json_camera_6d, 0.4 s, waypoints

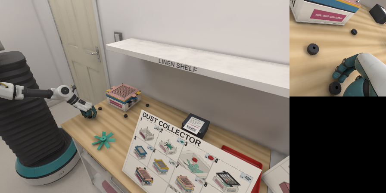R -366 127 956, 1 84 55, 100 -3 2, 35, tips 15 22 124, 24 72 125, 6 72 125, -10 41 64, -21 39 59. Base. Camera 647, -1 -83 -55
{"arm": {"position": [-0.366, 0.127, 0.956], "rotation": [-0.030, -0.548, 0.836, 0.999, -0.026, 0.019], "gripper": 0.035, "thumb": [0.015, 0.022, 0.124], "index": [0.024, 0.072, 0.125], "middle": [0.006, 0.072, 0.125], "ring": [-0.010, 0.041, 0.064], "little": [-0.021, 0.039, 0.059]}, "base": [0.000, 0.000, 0.000]}

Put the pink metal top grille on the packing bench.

{"arm": {"position": [-0.365, 0.108, 0.946], "rotation": [-0.042, -0.547, 0.836, 0.999, -0.031, 0.030], "gripper": 0.039, "thumb": [0.015, 0.019, 0.124], "index": [0.024, 0.074, 0.125], "middle": [0.006, 0.074, 0.125], "ring": [-0.010, 0.041, 0.066], "little": [-0.021, 0.039, 0.060]}, "base": [-0.001, 0.001, 0.000]}
